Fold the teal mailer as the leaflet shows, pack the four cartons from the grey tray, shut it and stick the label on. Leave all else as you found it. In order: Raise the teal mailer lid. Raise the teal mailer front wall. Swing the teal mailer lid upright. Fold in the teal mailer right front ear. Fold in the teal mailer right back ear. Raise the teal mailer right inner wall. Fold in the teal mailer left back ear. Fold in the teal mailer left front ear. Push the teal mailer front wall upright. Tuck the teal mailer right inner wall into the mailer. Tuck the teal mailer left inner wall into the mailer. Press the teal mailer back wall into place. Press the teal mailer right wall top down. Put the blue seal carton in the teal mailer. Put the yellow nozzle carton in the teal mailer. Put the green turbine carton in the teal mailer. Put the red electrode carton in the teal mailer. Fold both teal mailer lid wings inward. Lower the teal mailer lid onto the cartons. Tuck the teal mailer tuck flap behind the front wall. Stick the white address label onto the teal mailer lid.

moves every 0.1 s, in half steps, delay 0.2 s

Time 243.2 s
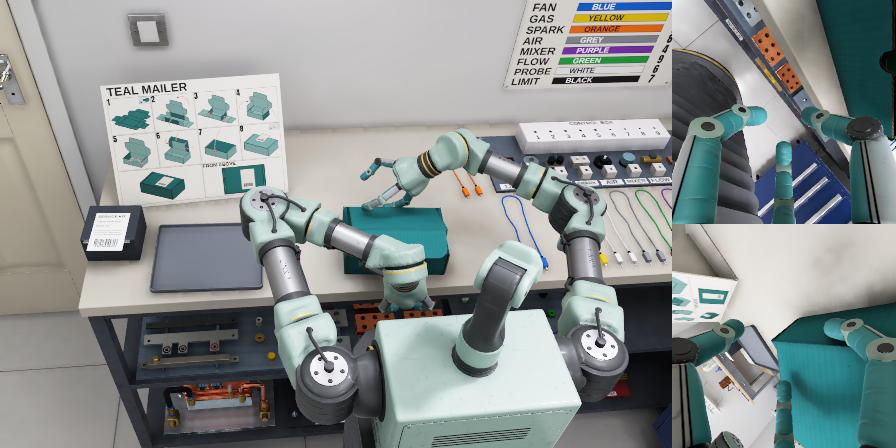C547 R534762522429570507535544417089t500448647i546526647m455526647e633725477 L550776456515593535495466594040t500528647i524486646m476486647e476719460

hold
Ri499501500
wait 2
L499482501497500500500
R499496496 L499464507493500499500
R499494496497500500500 L499452513492500500500
L500454517492500500500
R499494496 L499470527
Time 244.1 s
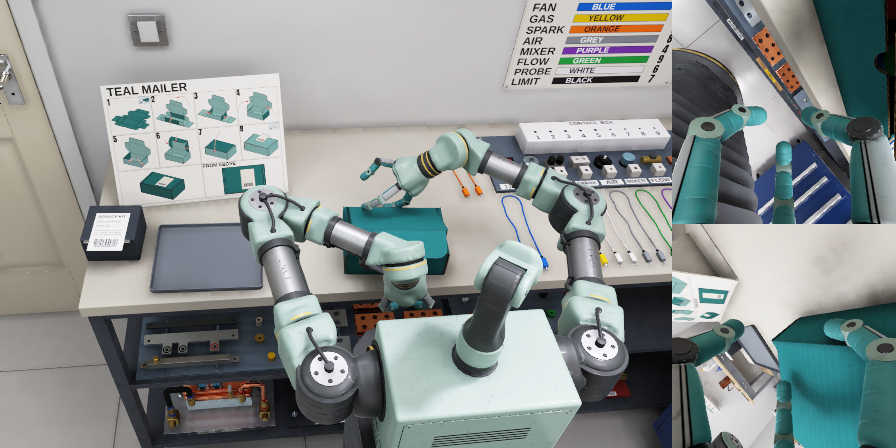C547 R534762522429570507535544418089t500448647i545526647m455526647e633725477 L550773457515593533495467594040t500528647i524486646m476486647e475718460

R499496496500500500500 L499488538496500499500
L498498545493500499500
L499500550490500499500
L498500551482502499500
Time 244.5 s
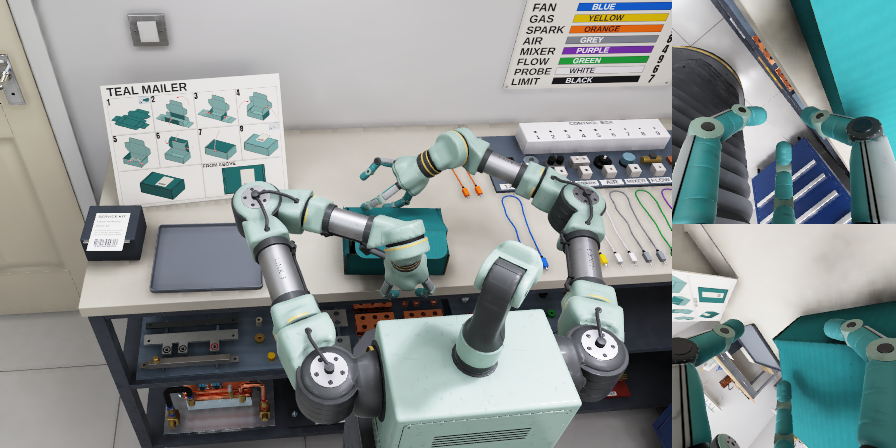C547 R534761521429570506536543417089t500448647i545526647m455526647e633725477 L549768461515594529495471596040t500528646i524486646m476486647e473715459

L496500550470502499500
L498498545462504499500
L498496540459504496500t500503501
L499496527469502497500
